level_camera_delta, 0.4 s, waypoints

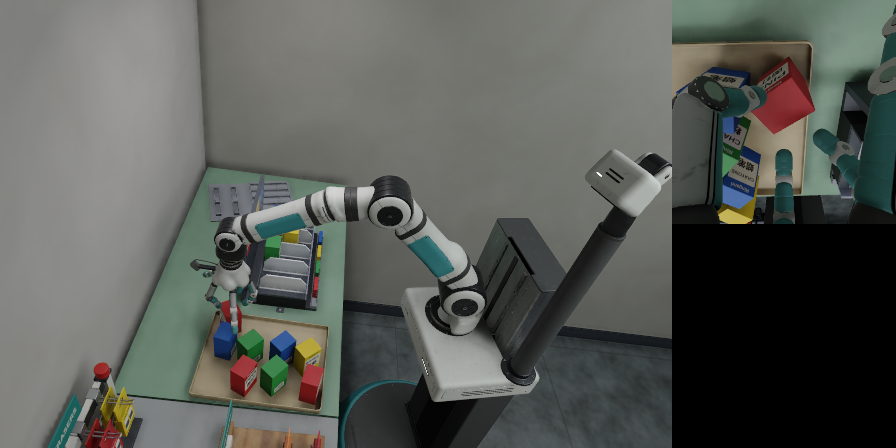R -154 1096 898, 0 100 0, 86 0 51, 58, tips 0 -38 147, 110 -36 132, 22 30 146, -22 30 147, -112 -36 129. Base. Camera 1228, 9 65 75, 99 -13 0

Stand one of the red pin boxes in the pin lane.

R499532500500501500499t500502500i504499496m499500500r501499500l500500500
